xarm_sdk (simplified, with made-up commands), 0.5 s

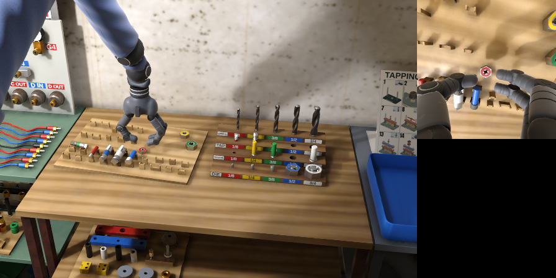R 408 -908 53, 1 1 -100, -72 -69 -1, 32, tips 0 -28 158, 15 26 160, -15 26 160. Base. Camera -827 -118 967, 64 -56 -53, -66 -76 1
arm.set_servo_cartesian([408.4, -908.2, 52.8, -179.5, 0.0, -46.3])
arm.set_gripper_position(178)
arm.move_thumb(0.0, -28.0, 158.4)
arm.move_index(15.2, 26.4, 160.2)
arm.move_middle(-15.2, 26.4, 160.4)
base.move(0.0, 0.0, 0.0)

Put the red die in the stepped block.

arm.set_servo_cartesian([409.2, -909.1, 40.1, -179.5, 0.1, -45.8])
arm.set_gripper_position(176)
arm.move_thumb(0.0, -27.9, 158.4)
arm.move_index(15.2, 26.9, 160.1)
arm.move_middle(-15.2, 26.1, 160.3)
